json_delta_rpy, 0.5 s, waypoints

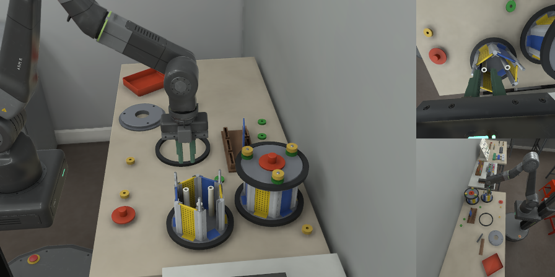R 543 -107 199, 0 -1 -100, 100 -3 0, 18. Base. Camera 545 -994 903, 5 81 -59, 100 -7 -2

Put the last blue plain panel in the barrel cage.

{"arm": {"position": {"x": 111.3, "y": 161.4, "z": -23.0}, "rotation": {"roll": 0.4, "pitch": 0.3, "yaw": -2.8}}, "base": {"forward": 0.0, "left": -0.1, "turn_left": 0.0}}
